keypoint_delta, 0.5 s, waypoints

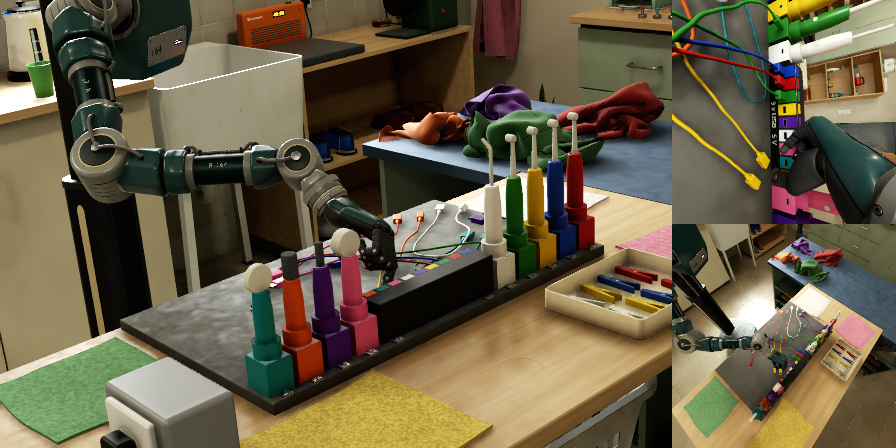R -2 644 1491, -6 82 -57, 99 -1 -11, 13, tips 15 27 124, 15 67 125, 7 43 74, -10 40 66, -21 39 60. Base. Camera 710, -3 34 94, 100 8 0

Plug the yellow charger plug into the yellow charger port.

R500537502496501501504499497t500500500i500500500m500500499r500500500l500500500 B500500500
